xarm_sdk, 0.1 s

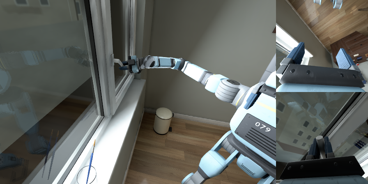R 515 -742 379, 80 -56 -22, 24 63 -74, 17. L 432 -57 492, 0 0 -100, 0 100 0, 94. Camera 855 -43 702, -47 -69 -55, -84 54 5
right.set_servo_cartesian([515.4, -742.3, 379.4, -106.5, 39.4, -135.6])
right.set_gripper_position(151)
left.set_servo_cartesian([432.4, -56.7, 491.5, -180.0, -0.2, -179.9])
left.set_gripper_position(850)

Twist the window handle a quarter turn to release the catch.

right.set_servo_cartesian([504.5, -751.7, 402.4, -105.0, 29.6, -135.2])
right.set_gripper_position(0)
left.set_servo_cartesian([429.2, -56.3, 492.4, -180.0, 0.0, -179.9])
